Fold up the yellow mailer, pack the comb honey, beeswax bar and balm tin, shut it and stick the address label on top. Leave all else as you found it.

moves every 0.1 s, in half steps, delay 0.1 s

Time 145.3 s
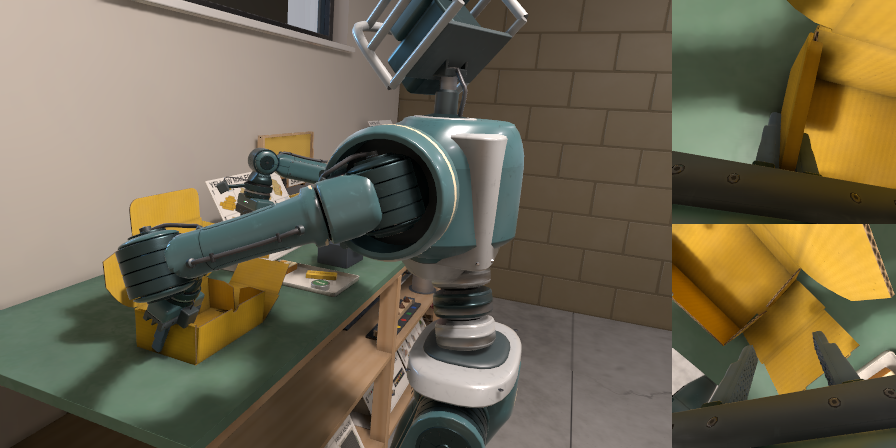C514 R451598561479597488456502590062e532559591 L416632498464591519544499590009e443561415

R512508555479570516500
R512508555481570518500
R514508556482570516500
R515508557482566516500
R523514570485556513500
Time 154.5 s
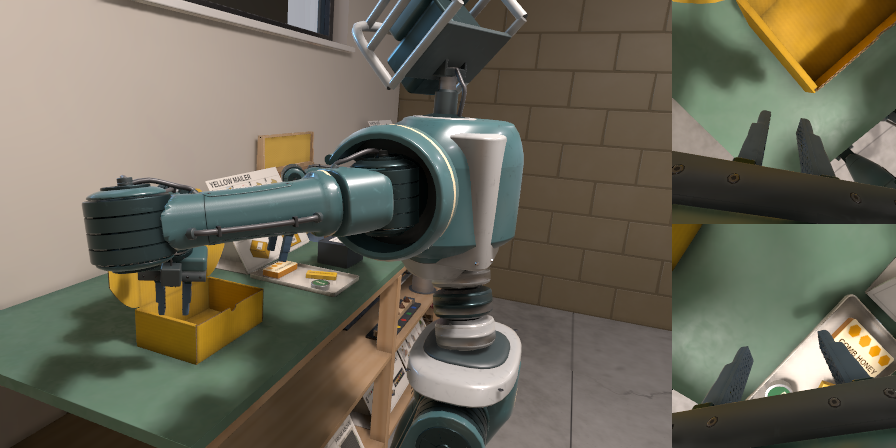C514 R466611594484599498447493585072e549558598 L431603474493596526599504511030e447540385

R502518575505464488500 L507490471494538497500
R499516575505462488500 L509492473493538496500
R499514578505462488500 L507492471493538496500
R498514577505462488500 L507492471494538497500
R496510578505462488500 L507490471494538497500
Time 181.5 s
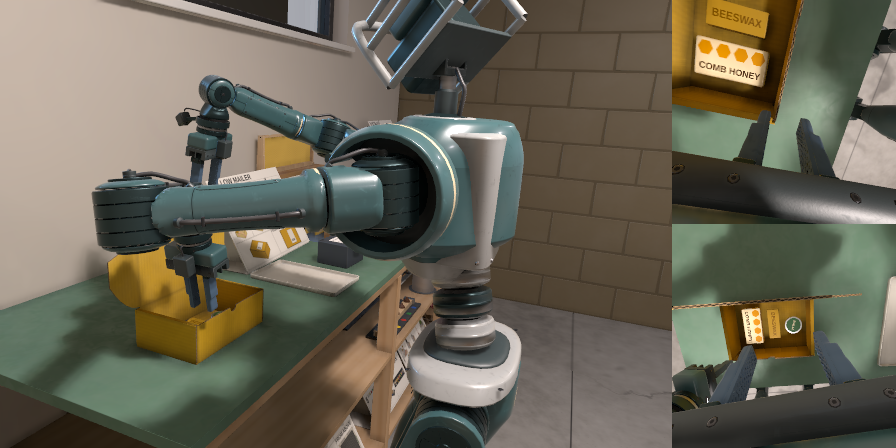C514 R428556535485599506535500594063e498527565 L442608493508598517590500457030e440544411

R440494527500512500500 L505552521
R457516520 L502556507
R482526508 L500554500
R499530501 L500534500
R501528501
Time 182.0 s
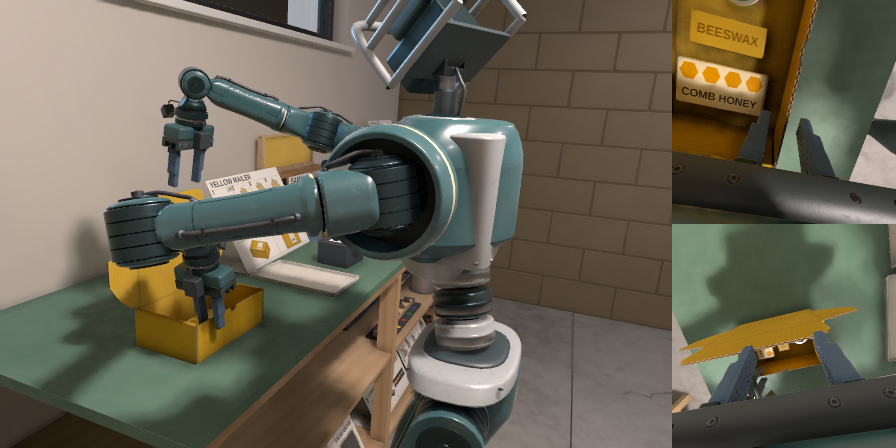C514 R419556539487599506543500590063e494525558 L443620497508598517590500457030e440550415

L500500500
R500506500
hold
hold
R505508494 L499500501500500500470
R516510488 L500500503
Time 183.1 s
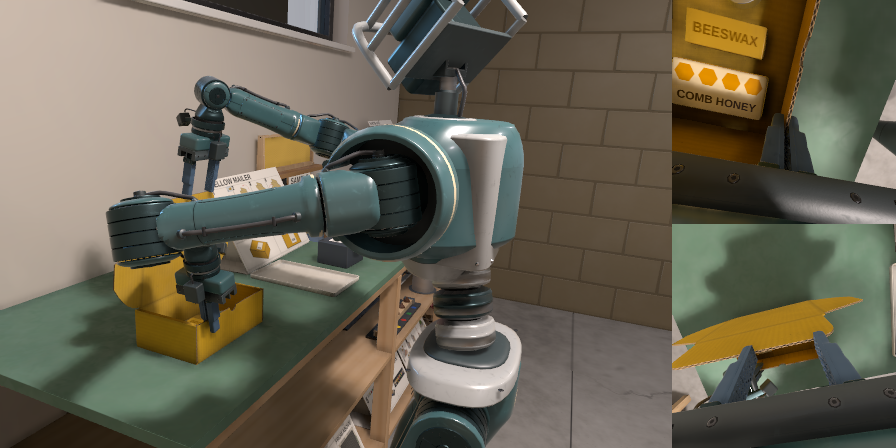C514 R429560534481598508543501590063e500530569 L443622498508598517590500457003e440550415

R514526491
R507538493503500500500
R504554496
R504578496
R503588494
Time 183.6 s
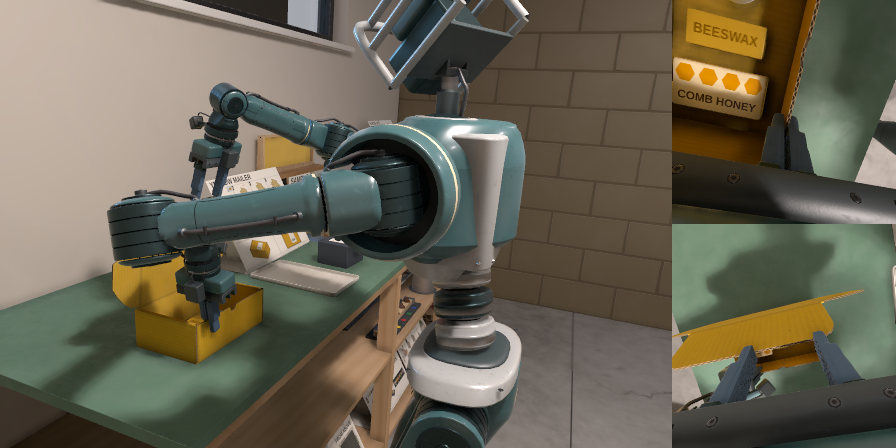C514 R432565533476596511544501590063e502535572 L443622498507598517590501457003e440550415

R501586496
R496584499501498499500
R486578506
R478568509
R472552513
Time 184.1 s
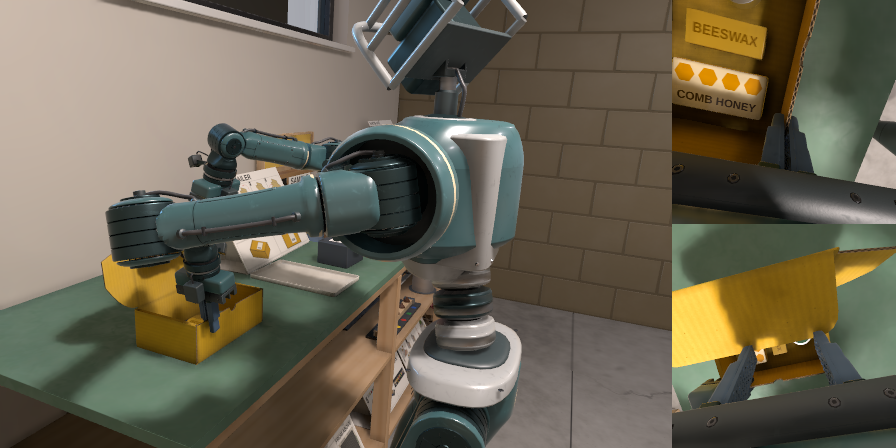C514 R431586533477597511543500590063e502545571 L443622498508598517590501457003e440550415

R472538513
R475524512
R481514509
R489508506
hold
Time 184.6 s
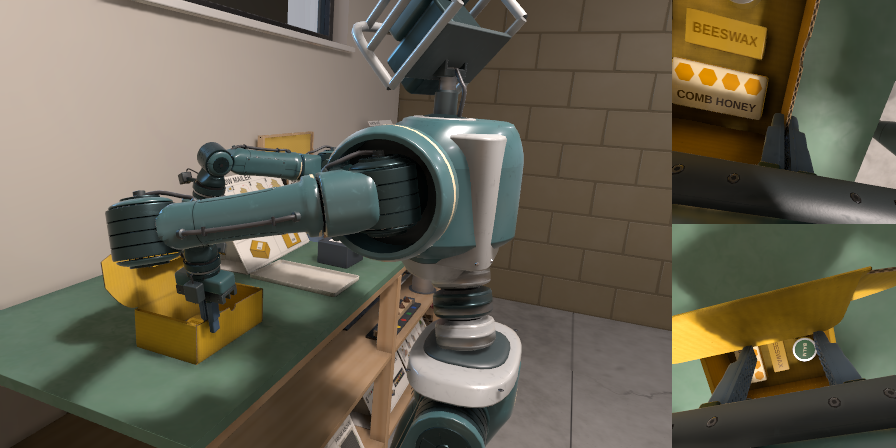C514 R425593536477597511543500590063e501547569 L443622498508598517590501457003e440550415

R499502501
hold
R503498500500500500471 L500500500500500500532
R524490489
R549478480e517492523
R567464483e524482536 L500498500
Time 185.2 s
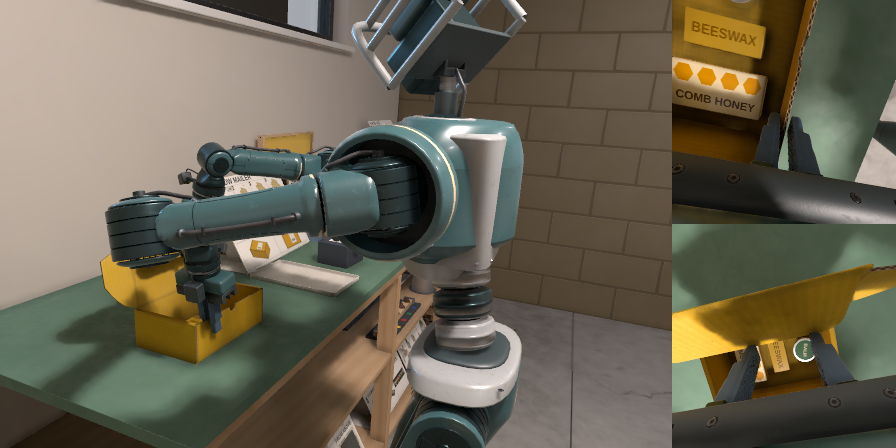C514 R428592534477597511543500590046e503547571 L443622498508598517590501457020e440549415

R576452497500500500500 L500498500
R574446517499490501500 L500488497
R567444537497476503500 L497470494
R552456553496460504500 L493442490
R538470559495450506500 L487422485501500499500
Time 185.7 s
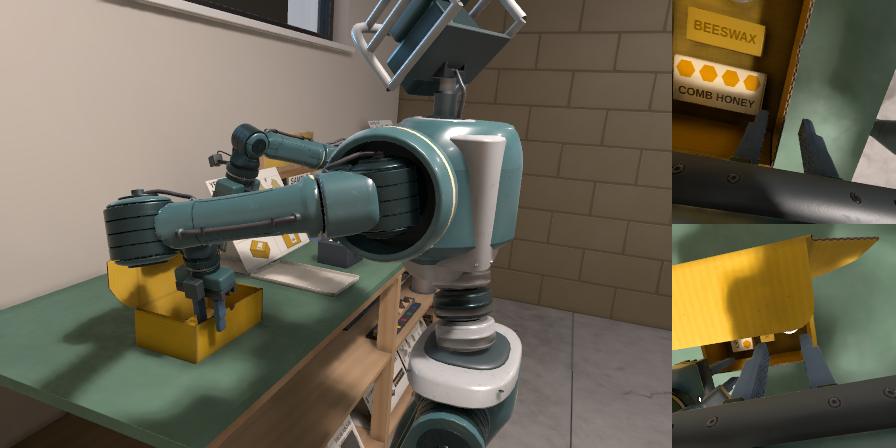C514 R444580536474596508536502593034e512543582 L443619497508598517590501457035e440548414

R530478562496444507500 L467420480505500494500
R524480563496442507500 L448430477510500493500
R514486559495442509500 L432440476514500491500
R502492554495444509500 L425446475517500491500
R488500549495444509500 L424448474518500489500
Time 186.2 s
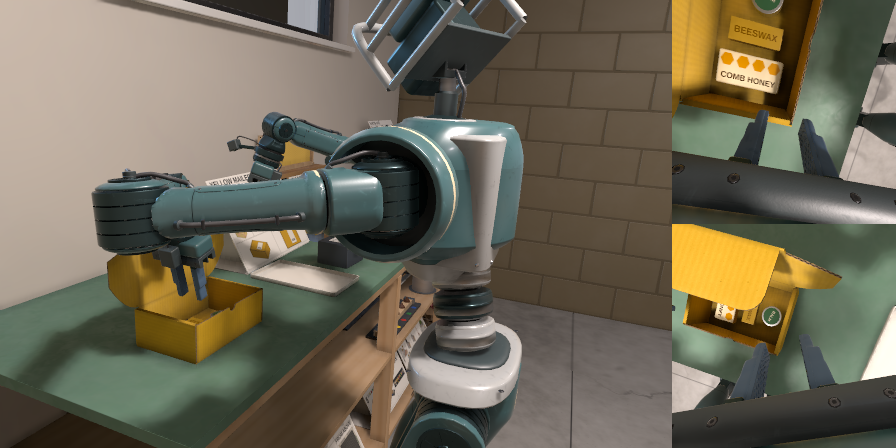C514 R451574552467594489487507599034e531544595 L433600492512596523590499457035e440542405

R476506543495442509500 L424448474515500489500e505488480
R469510542495442509500 L425448475515498489500e502484489
R468510541496442510500 L424448476517498491500
R469512540498442509500 L426452481517500491500
R469512537498444509500 L426458489514500491500
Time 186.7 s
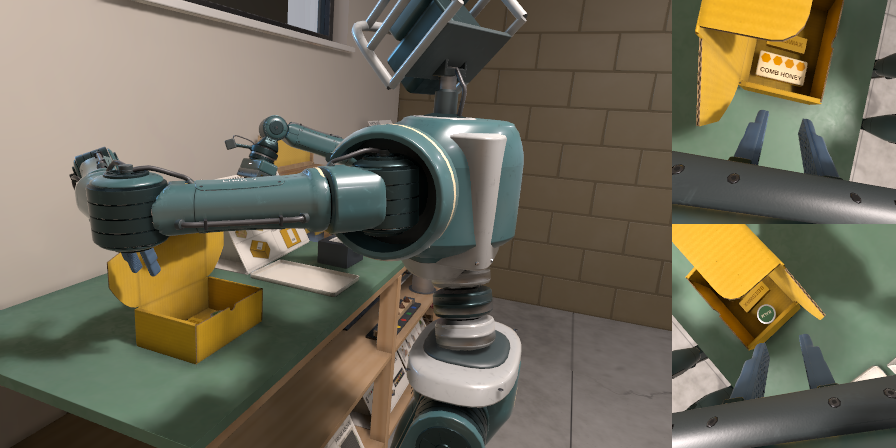C514 R446575564470590468440508579034e533546595 L413587485520590537590497457035e441539400

R462522527496446510500 L433478511508500494500
R458536513496452507500 L441502532
R463546496497466506500 L462526541
R472550483500480503500 L482542538
R482552475 L501548531
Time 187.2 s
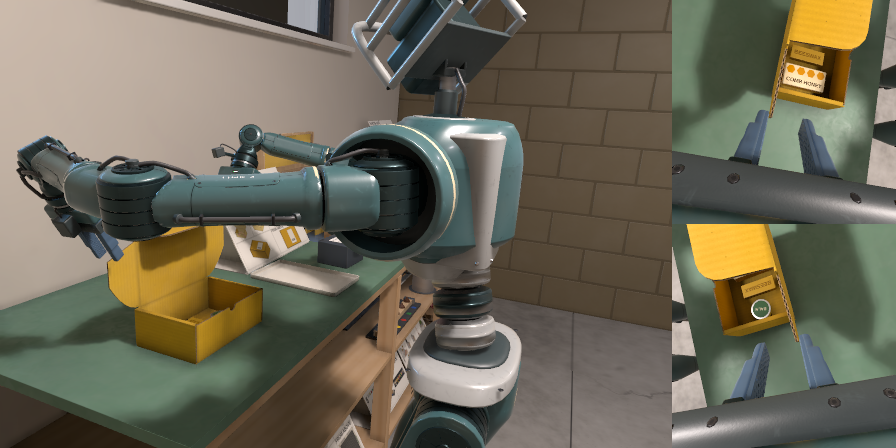C514 R436582569481586453411505546034e520548588 L397583489525587543590496457035e439540414

R488548475501498501500 L510546525
R492532485 L508532515
hold
L501500501
hold
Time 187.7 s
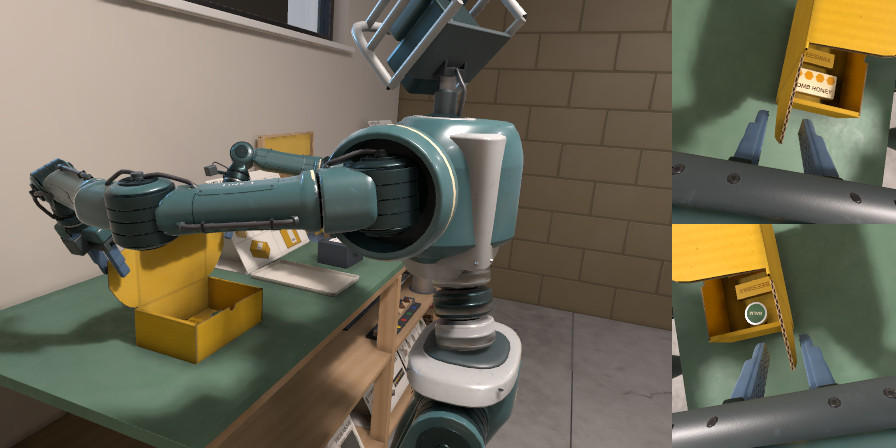C514 R433592564482586453410504543034e517552585 L398592494524587543590496457035e439544418

R500500500500500500466 L500500500501500501466
R497500503500500503500
R496500504502502504500 L500502500502498504500
R501500501502514504500e521498516 L504500498502486504500e501494469
R510500495501526501500 L510500495500474503500
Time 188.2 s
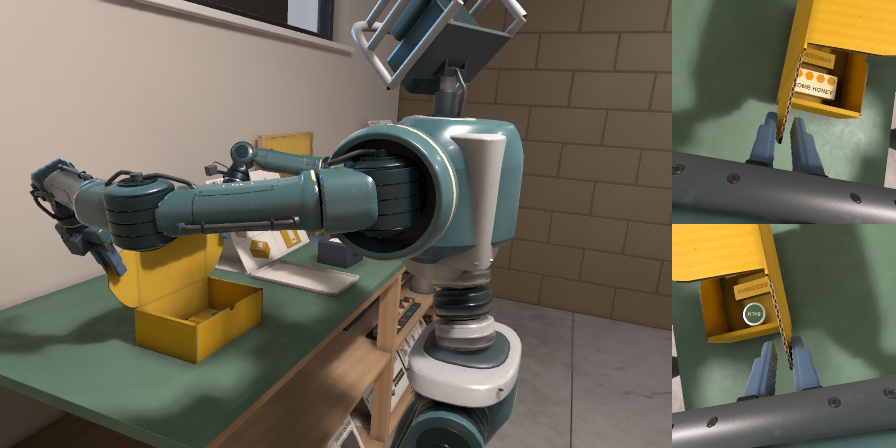C514 R432592565480586454410502543013e518553585 L398592494523587544590498457012e439544417

R517500491501534501500 L517500494500464500500
R518500489501538501500 L520500493501460501500
R516500488501540501500 L520500493500460503500
R515500487501540501500 L518500495500460500500
R514500485500540503500 L518500498500460500500
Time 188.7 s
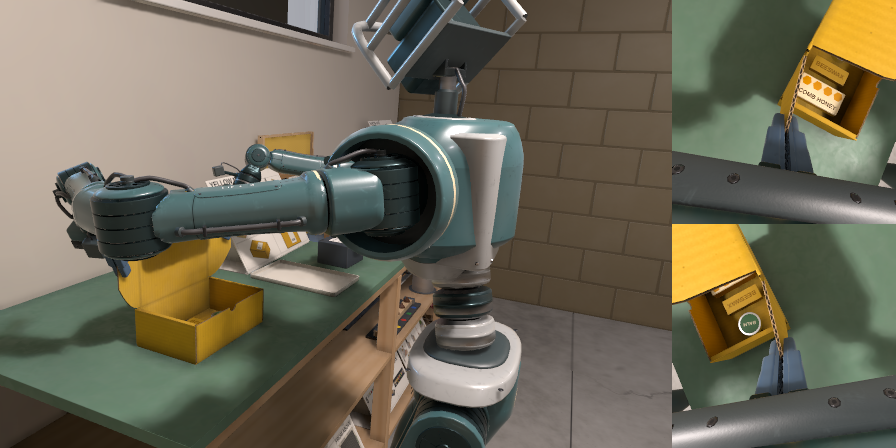C514 R436592562466587463426500568002e528554591 L402592493506587549599501486002e441543404

R512500487500540503500 L518500498500460500500e506484473
R511500485500540503500 L518502501500460500500
R509500484500540503500 L518502501500460500500
R509500484500540503500 L519502503500460500500
R508500483499540501500 L519502503500460500500
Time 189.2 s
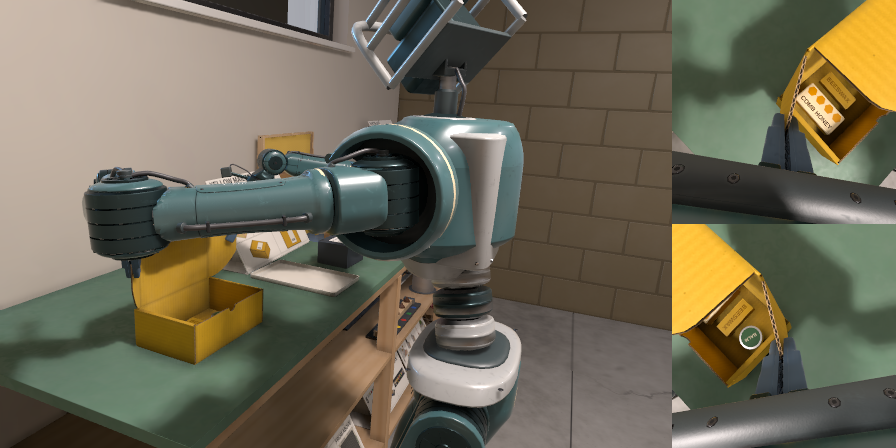C514 R439592559454586478455499589002e535555594 L407592493487586550598502521002e442540396

R506500481499540501500 L517502505500460500500
R506500481500540503500 L517502505500460500500
R503500481500538503500e488502495 L516502506500460500500
R503500481500538503500e483500492 L516502509500460500500
R501500482500540503500 L516502509500460500500
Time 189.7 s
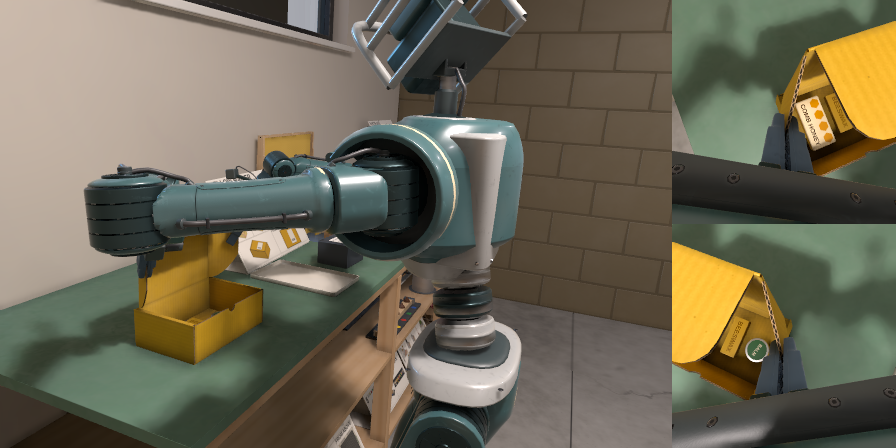C514 R441592554448585496489498599002e534556593 L411592495470585544584502554002e442539397

R501500482499540504500 L515502511501460501500
R498500482499538504500 L515502511501460501500
R498498482499538504500 L513502512503460500500
R495498482499540504500 L512502514501460499500e491498546
R495500482499540504500 L512504514501462499500
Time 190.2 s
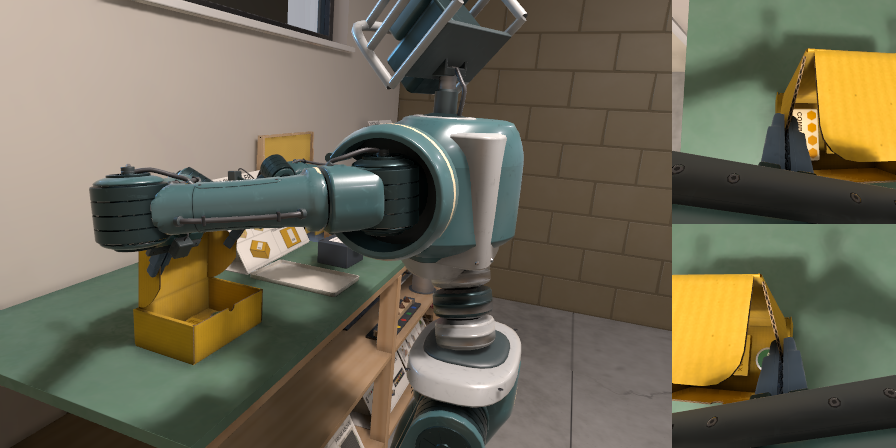C514 R441593549448584514525499597002e527558589 L415593498455583532559501580002e440541405

R494500483499538504500 L511502515501462501500
R496500483500536506500e466504472 L512504514503464503500
R506508484506524517500 L514512505508474512500
R516516485513510528500 L521520495514488526500
R523522486516502536500 L525526488514498535500
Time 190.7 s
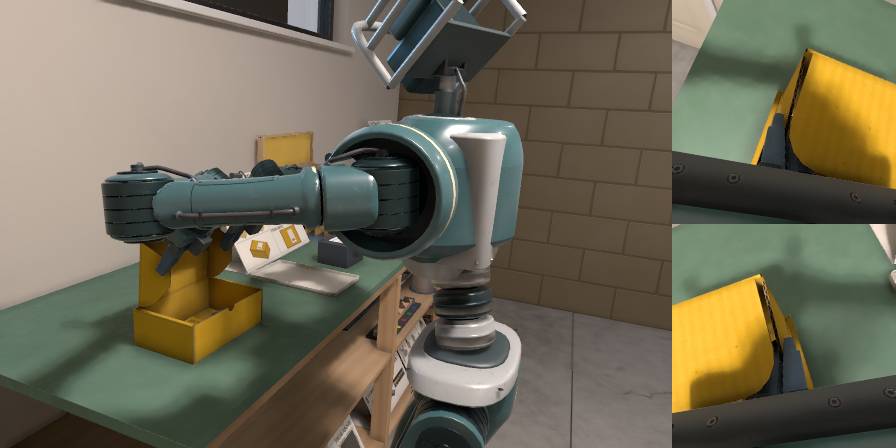C514 R440593545450581531554501584002e518561582 L418594501444580520531498595002e439542416

R525522488516500536500 L523526486514500535500
R522524488517498535500 L522530488513502533500
R521526489516496533500 L519532488511504535500
R519528491517494535500e526528502 L516532488511504535500e509538502
R518528492518494533500e524526500 L515532489510504536500e509538505
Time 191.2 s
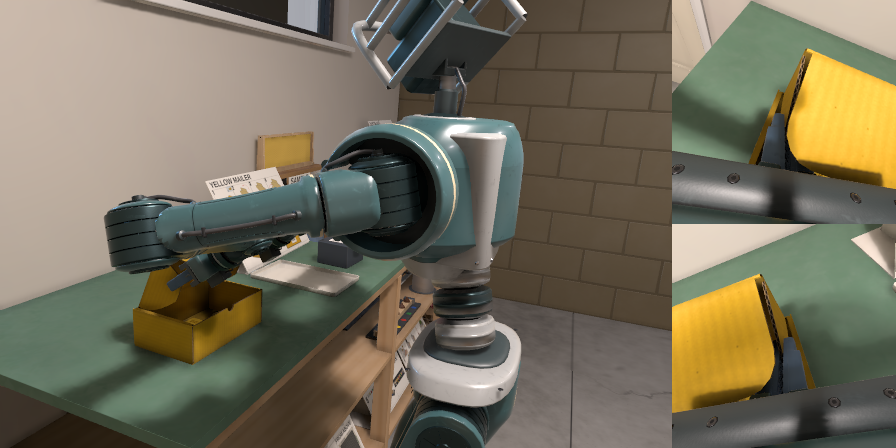C514 R446600542429556542554505584002e526570583 L424600498423556530533494594002e441552413

R515528495518492530500e524524498 L512534490509506535500e510538507
R515528498520488529500e525522499 L509534490506508535500
R513528498521488525500e521518500 L505532488501510534500
R510524498519488520500e517514499 L504528490500508530500
R507514498512492514500 L500516494499504518500
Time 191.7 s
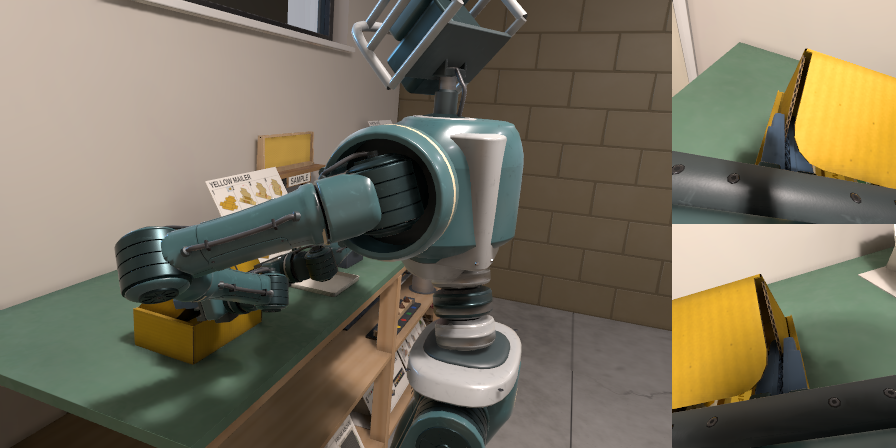C514 R450608542414527544546502589002e531576582 L427608495412526540541497591002e443561413

L500508497
hold
hold
R501498496499498501540
R507496493499498501540
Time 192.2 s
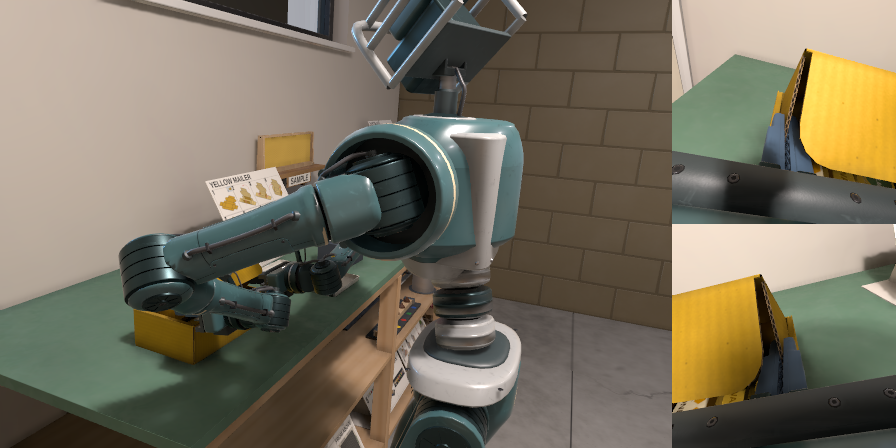C514 R451610542412519543544499590002e533577582 L427610495412519543544499590002e444563414

R529492486497496500540
R550490487500496497540
R557488512505486486540e543468542 L499502501499500501500
R550486546510476471540e565426571
R537484566511470464540e584396583
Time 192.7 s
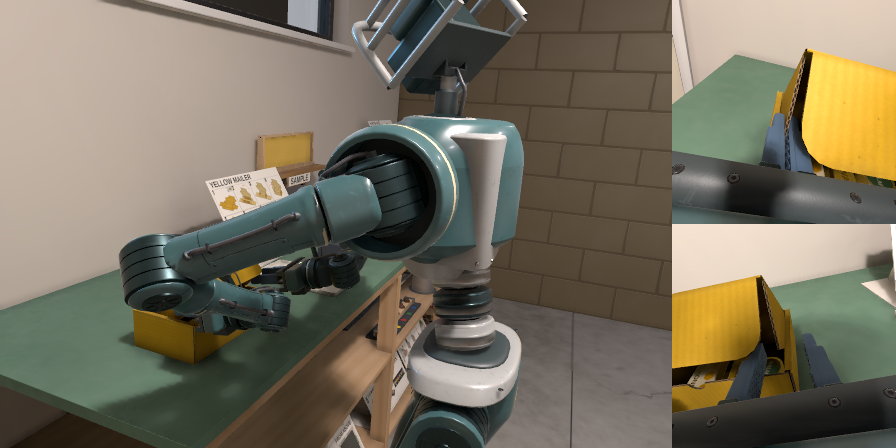C514 R462607544410527535534493594050e542571590 L427610495412519543544500590002e444563414

R524482565511466461532e586390566
R508476548511466461500 L500500500
R494468527511466461500
R484464512511466461500
R480462507511466461500
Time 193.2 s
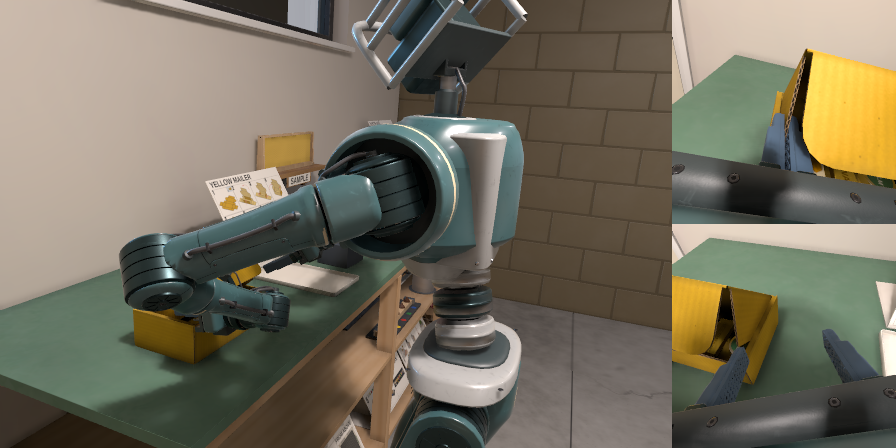C514 R464601554416552514503479598082e555550600 L427610495412519543544500590002e444563414

R480462507511466461500
R482462505512466460500
R482460505512466460500
R482462502512466460500
R481466491510466460500
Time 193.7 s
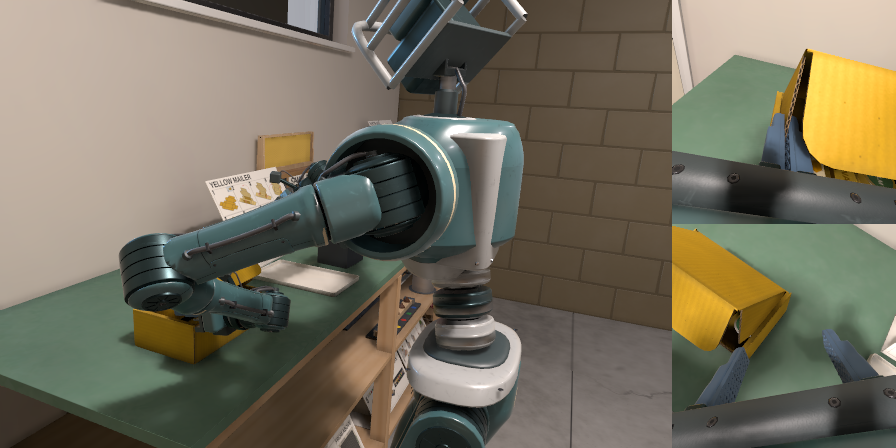C514 R459590555436577497465474590082e552532601 L427610495412519543544500590002e444563414

R479474475510464460500e427444473
R475482456511464461500e409450463
R472490439512466460500
R473494429512466460500
R471496428511466461500
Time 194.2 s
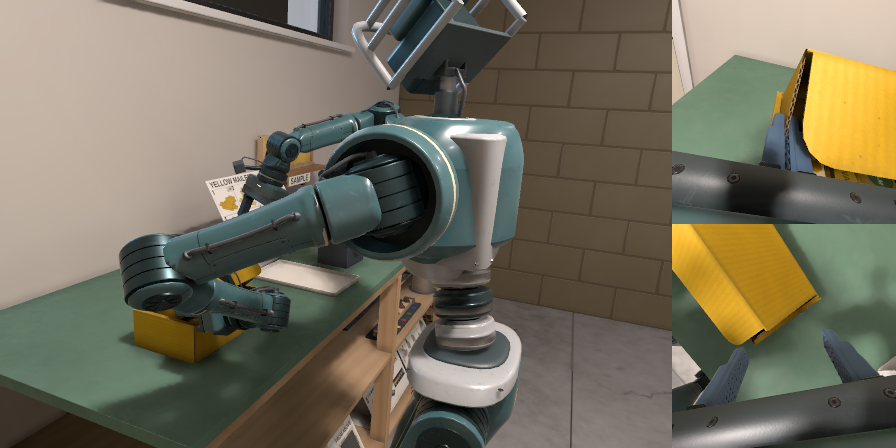C514 R452584544469595491431485571082e532518594 L427610495412519543544500590002e444563414

R473494429511466461500
R472496430511466464500
R472512433509472470500e414508416
R475534439508480477500e429516421
R478552453505488488500
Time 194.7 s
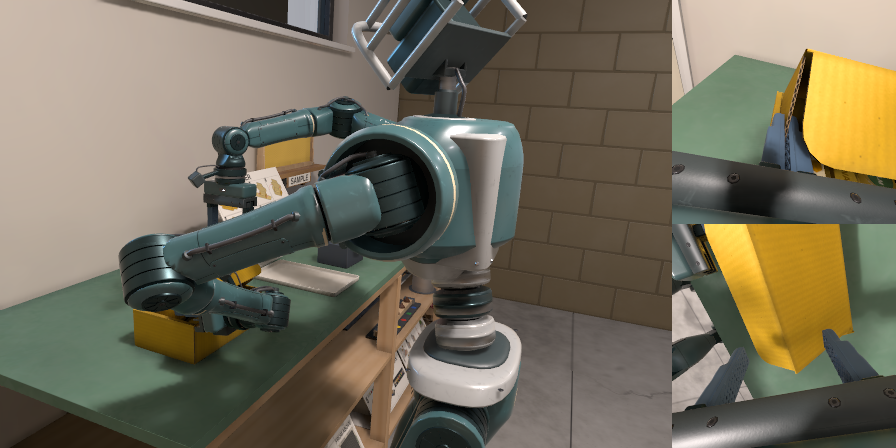C514 R445587525504600496412506546082e503518570 L427610495412519543544500590002e444563414

R484560467
R491554483
R497538494
R497520500
hold
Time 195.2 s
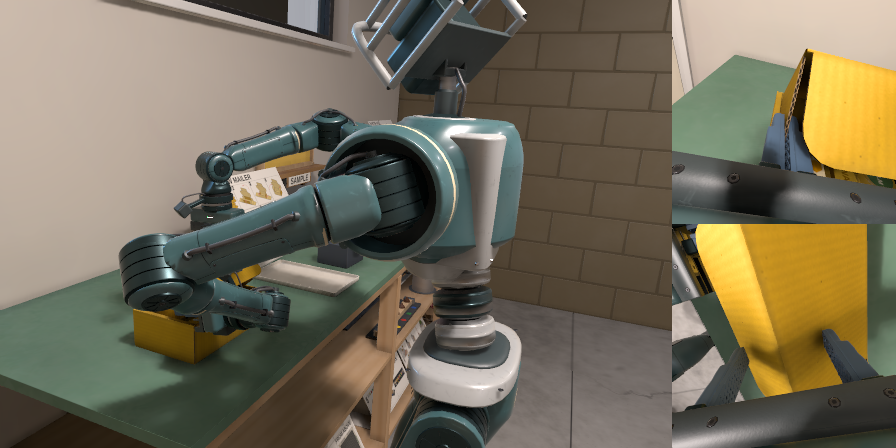C514 R442598520506600497411507544082e498524565 L427610495412519543544500590002e444563414

R500502500
hold
L500500500500498500522
hold
hold
hold
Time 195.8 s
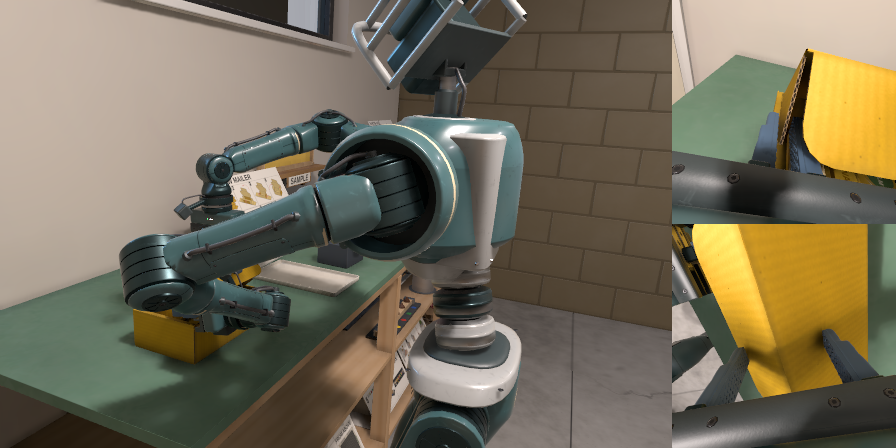C514 R442598520506600497411506545082e498525565 L427610495411519542543500590018e444563414

hold
hold
L506500497
L524496489
L541490476499500499500
L539482460495500490500e499488472
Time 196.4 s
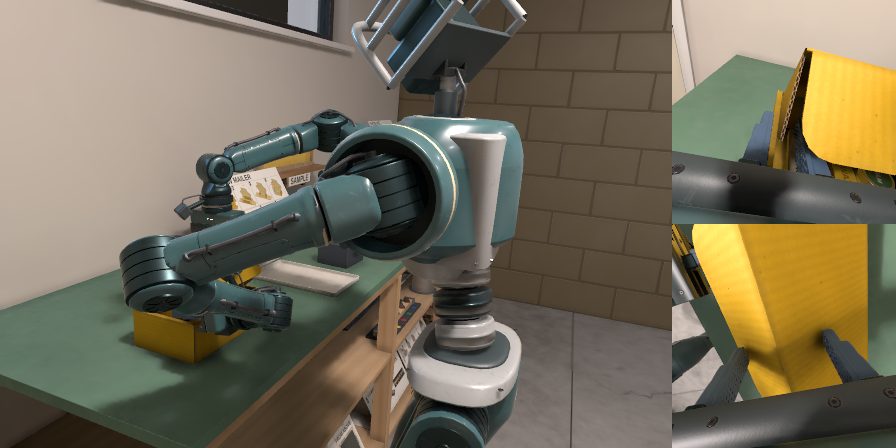C514 R442598520506600497411506545082e498525565 L429610494411519542543500590024e444563414

L523478448492500482500e495466449
L502476442488500475500e496448431
L490478442486500471500e502442426
L491486465491500481500
L497494486
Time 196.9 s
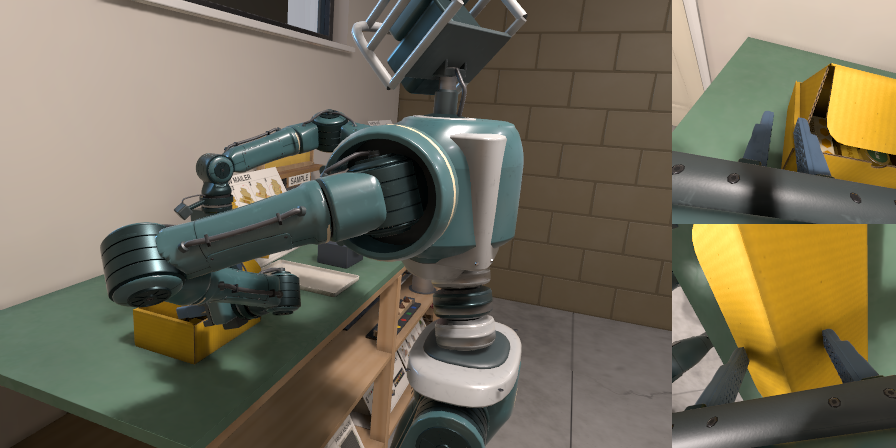C514 R442598520506600497411506545082e498525565 L433604480417539540543500590024e444553398

hold
hold
R493514505512498522485
R488524508522496544500e510468507
R493520505516496536500e510472507
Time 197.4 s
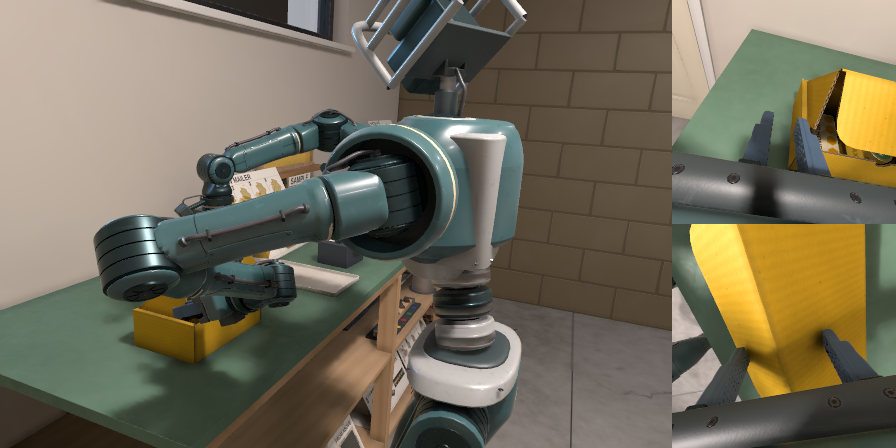C514 R441600520495600503410495544072e499522566 L433604479417540540543501590024e444553397

R499508501506498514500e504492504
Re500500500
hold
hold
hold
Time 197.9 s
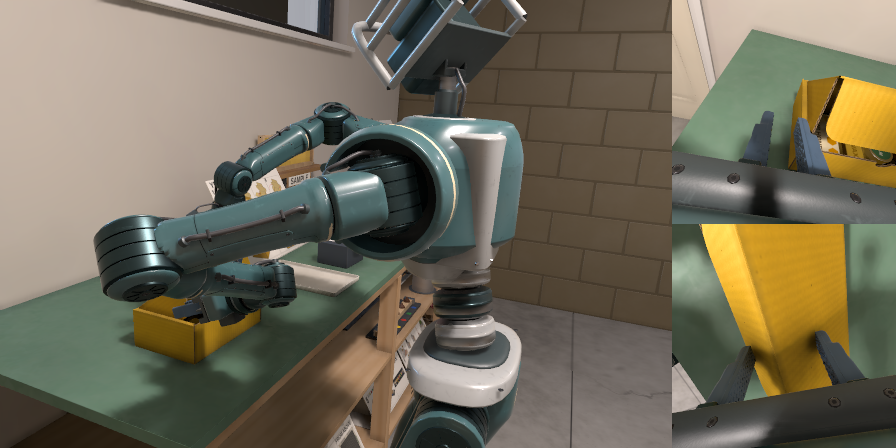C514 R441601521484598508411482542067e499520566 L433604479417540540543501590024e444553397

R496512504511500521490
R493520505519500539490
R497518500514498535488
R503514497508498521500
R504516496508500515500
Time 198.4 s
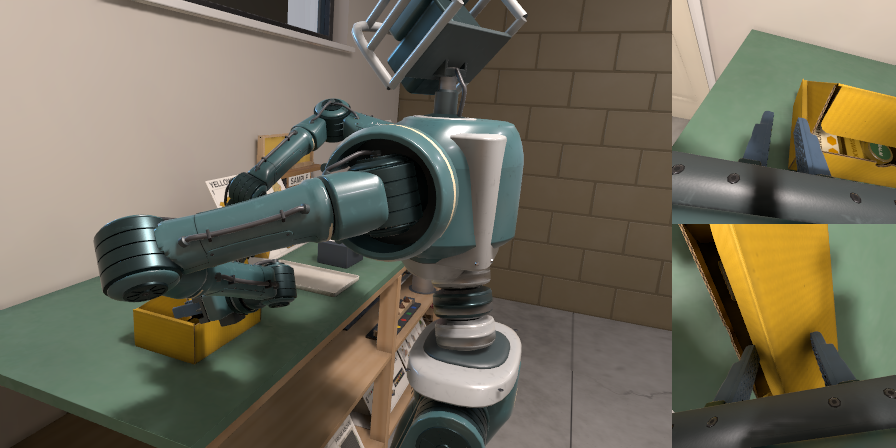C514 R440604522466593516417462540055e500518565 L433604479417540540543501590024e444553397

R507520495509500517497
R507524495509498519500
R507524495509498519500
R503516497505500513500e491506486
R501508499502500504500e494500489
